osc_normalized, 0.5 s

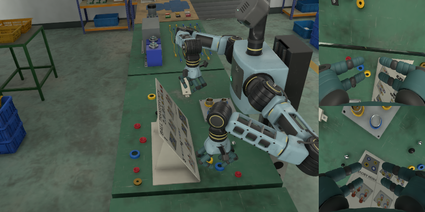R 308 -45 201, 1 0 -100, -57 82 -1, 36, tips 19 -26 111, 19 26 111, -19 26 110, -19 -26 111. L 272 400 151, 0 0 -100, 99 12 0, 26, tips 19 21 109, 19 -21 109, -19 -21 109, -19 21 109. Base. Camera 435 1103 889, 3 -83 -56, -100 1 -6

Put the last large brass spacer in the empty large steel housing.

[0.083, 0.206, 0.072, 0.061, -0.055, 0.267, 0.28, 0.000, -0.012, 0.012, 0.000, 0.009, 0.013, 0.000, 0.009, 0.012, 0.000, -0.010, 0.012, -0.004, -0.002, 0.002, 0.000, 0.000, 0.000, 0.54, 0.000, 0.000, 0.000, 0.000, 0.000, 0.000, 0.000, 0.000, 0.000, 0.000, 0.000, 0.000, 0.000, 0.000, 0.000]
